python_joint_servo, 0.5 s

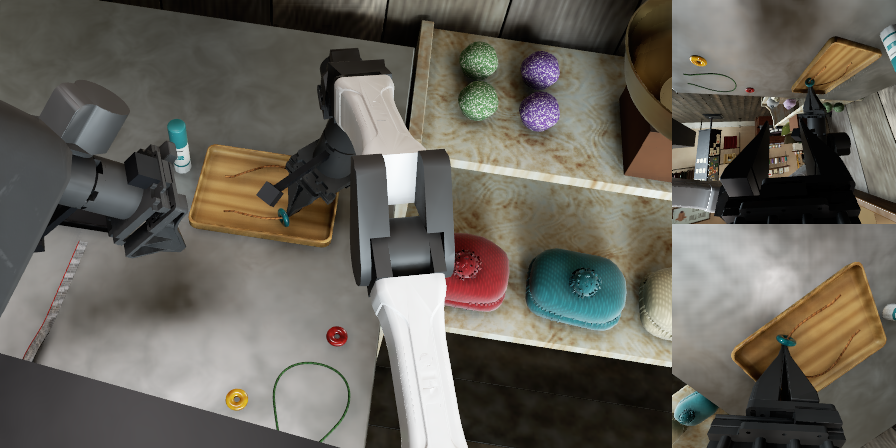R joints 23 79 34 64 77 56, 505 -34 29, -5 23 -97, 54 82 16, 0. L joints 32 3 139 -7 70 -21, 353 69 162, 38 -64 -67, 87 49 3, 41. Camera -99 -191 983, 53 8 -84, 25 -97 6
right.servo_j([0.396, 1.383, 0.601, 1.116, 1.342, 0.971])
right.gripper.move(0.000)
left.servo_j([0.551, 0.056, 2.429, -0.123, 1.220, -0.372])
left.gripper.move(0.041)

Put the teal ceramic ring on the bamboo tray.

right.servo_j([0.389, 1.402, 0.562, 1.120, 1.342, 0.966])
